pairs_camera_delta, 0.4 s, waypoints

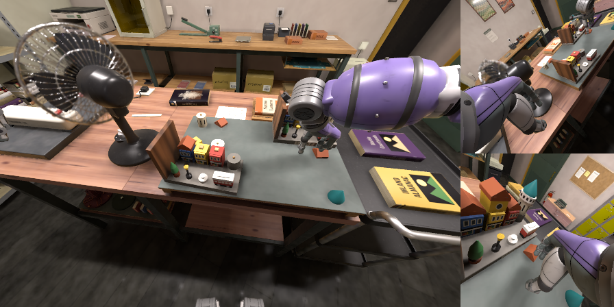R 266 -17 504, 1 66 76, 97 -18 14, 54, tips 15 12 124, 24 81 125, 6 81 126, -10 40 66. L -431 -21 262, 0 66 75, -49 66 -58, 29, tips 15 -24 124, 24 -68 125, 6 -70 125, -10 -40 66. Base. Head 0 49. Camera 466, 0 -66 -75

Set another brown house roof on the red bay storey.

R: position x=+60 y=-13 z=+20 rotation rx=-0.5 ry=+9.0 rz=+9.5 grip=+1 index index_x=+0 index_y=-1 index_z=+0 middle middle_x=+0 middle_y=+0 middle_z=+0 ring ring_x=+0 ring_y=+0 ring_z=+0 | L: position x=+0 y=+0 z=+0 grip=+1 thumb thumb_x=+0 thumb_y=+0 thumb_z=+0 index index_x=+0 index_y=+0 index_z=+0 middle middle_x=+0 middle_y=-1 middle_z=+0 ring ring_x=+0 ring_y=+0 ring_z=+0
